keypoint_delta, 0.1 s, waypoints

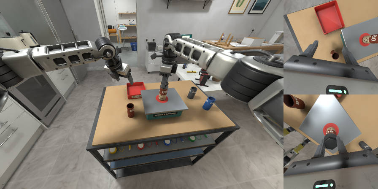R 127 294 444, 0 100 0, 41 0 91, 35. L -96 282 456, 18 90 40, 92 0 -40, 79. Base. Head 11 40. Camera 513, 0 64 77, 100 0 0

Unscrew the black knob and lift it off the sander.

R501500500533500505467500493 L500500500500499500500500500 B500500500 E499499
